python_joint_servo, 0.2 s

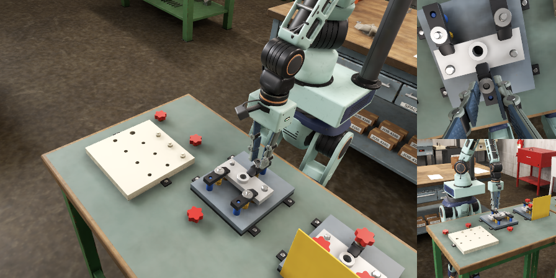R joints -49 21 -36 134 24 32 -6, 357 94 963, 0 0 -100, -1 -100 0, 25. Torso joints 423. Base. Camera 907 434 1543, -55 -53 -65, -73 68 7
arm.servo_j([-0.853, 0.363, -0.633, 2.332, 0.412, 0.551, -0.099])
arm.gripper.move(0.025)
torso.move(0.423)
base.move(0.000, 0.000, 0.000)

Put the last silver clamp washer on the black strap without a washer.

arm.servo_j([-0.845, 0.370, -0.625, 2.334, 0.423, 0.542, -0.107])
arm.gripper.move(0.000)
